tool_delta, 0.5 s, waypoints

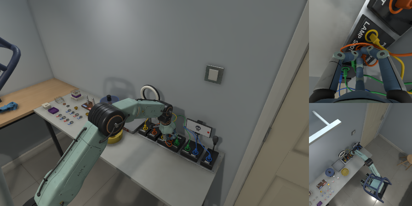R 86 752 765, 17 97 15, 52 -22 82, 2, tips 0 -3 142, 12 2 145, -11 4 144. Base. Camera 818, 0 54 84, 100 1 0

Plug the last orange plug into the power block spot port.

R500499506501500500498t500506496i480493489m518493489 B500500500
